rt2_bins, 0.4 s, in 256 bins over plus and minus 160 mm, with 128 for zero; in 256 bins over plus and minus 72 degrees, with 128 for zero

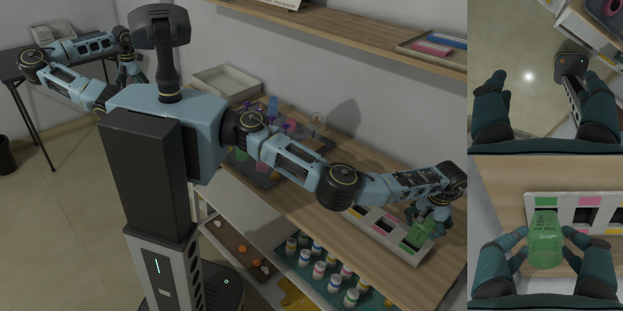R 143 -771 126, 14 -8 -99, 51 86 0, 46, tips 19 -31 131, 19 31 131, -19 31 131, -19 -31 131. L 328 341 290, 0 0 -100, 0 -100 0, 112, tips 19 66 131, 19 -66 131, -19 -66 131, -19 66 131. Base. Camera -639 -441 893, 73 27 -62, 34 -94 0

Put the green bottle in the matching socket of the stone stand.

0 129 129 106 128 128 128 184 128 128 128 128 128 128 128 128 128 128 128 128 128 128 128 128 128 128 0 128 128 128 128 128 128 128 128 128 128 128 128 128 128 128
